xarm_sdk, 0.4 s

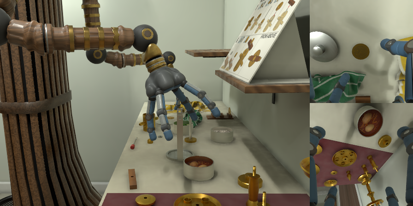R 559 -400 976, 40 -13 -91, 86 -28 42, 195, tips 0 -110 179, 109 0 179, 0 109 179, -109 0 179. L 454 448 855, 1 -1 -100, -70 71 -1, 105, tips 0 69 179, 146 0 158, 0 -56 179, -143 0 160. Camera 588 -1237 1209, -13 97 -19, 99 13 -2
right.set_servo_cartesian([559.1, -400.1, 976.5, 154.9, 0.1, 72.0])
right.set_gripper_position(850)
right.move_thumb(0.0, -109.6, 178.9)
right.move_index(109.4, 0.0, 179.0)
right.move_middle(0.0, 109.4, 179.0)
right.move_ring(-109.4, 0.0, 179.0)
left.set_servo_cartesian([454.1, 448.1, 855.1, -179.1, -0.2, -135.2])
left.set_gripper_position(456)
left.move_thumb(0.0, 68.9, 179.0)
left.move_index(145.8, 0.3, 157.7)
left.move_middle(-0.1, -55.5, 179.1)
left.move_ring(-143.5, -0.4, 159.9)

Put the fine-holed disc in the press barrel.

right.set_servo_cartesian([559.0, -400.2, 976.5, 154.9, 0.1, 72.0])
left.set_servo_cartesian([454.1, 448.1, 855.1, -179.2, -0.2, -135.2])
left.set_gripper_position(304)
left.move_thumb(0.0, 49.0, 179.0)
left.move_index(146.4, 0.3, 157.7)
left.move_middle(-0.1, -38.8, 169.7)
left.move_ring(-145.6, -0.5, 158.0)
